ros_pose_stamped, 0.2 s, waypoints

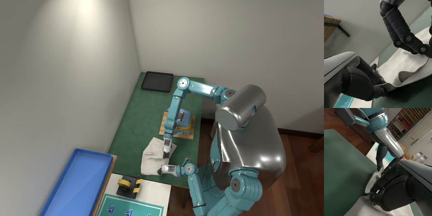R 427 -31 35, 4 20 -98, 19 96 21, 0, tips 16 44 122, 21 56 125, 4 55 123. L 456 84 27, 45 2 -89, -89 2 -45, 0, tips 14 -40 125, 22 -49 125, 5 -49 126. Base. Camera 356 466 1195, 10 -61 -78, -99 -9 -5
right_pose: {position: {x: 0.4266, y: -0.0306, z: 0.0351}, orientation: {x: 0.097, y: 0.990, z: 0.105, w: 0.012}}
right_gripper: {position: 0.0000}
right_thumb: {thumb_x: 0.0158, thumb_y: 0.0438, thumb_z: 0.1222}
right_index: {index_x: 0.0213, index_y: 0.0559, index_z: 0.1248}
right_middle: {middle_x: 0.0041, middle_y: 0.0555, middle_z: 0.1234}
left_pose: {position: {x: 0.4565, y: 0.0844, z: 0.0266}, orientation: {x: -0.682, y: 0.693, z: -0.156, w: 0.175}}
left_gripper: {position: 0.0000}
left_thumb: {thumb_x: 0.0142, thumb_y: -0.0397, thumb_z: 0.1252}
left_index: {index_x: 0.0223, index_y: -0.0494, index_z: 0.1254}
left_middle: {middle_x: 0.0046, middle_y: -0.0489, middle_z: 0.1260}
base: {forward: 0.0000, left: 0.0000, turn_left: 0.000}

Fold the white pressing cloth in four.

right_pose: {position: {x: 0.4264, y: -0.0309, z: 0.0353}, orientation: {x: 0.097, y: 0.990, z: 0.105, w: 0.012}}
right_thumb: {thumb_x: 0.0168, thumb_y: 0.0541, thumb_z: 0.1180}
right_index: {index_x: 0.0199, index_y: 0.0466, index_z: 0.1215}
right_middle: {middle_x: 0.0042, middle_y: 0.0552, middle_z: 0.1235}
left_pose: {position: {x: 0.4518, y: 0.0853, z: 0.0333}, orientation: {x: -0.681, y: 0.695, z: -0.154, w: 0.175}}
left_thumb: {thumb_x: 0.0163, thumb_y: -0.0596, thumb_z: 0.1175}
left_index: {index_x: 0.0198, index_y: -0.0373, index_z: 0.1207}
left_middle: {middle_x: 0.0049, middle_y: -0.0424, middle_z: 0.1226}
base: {forward: 0.0000, left: -0.0001, turn_left: 0.000}
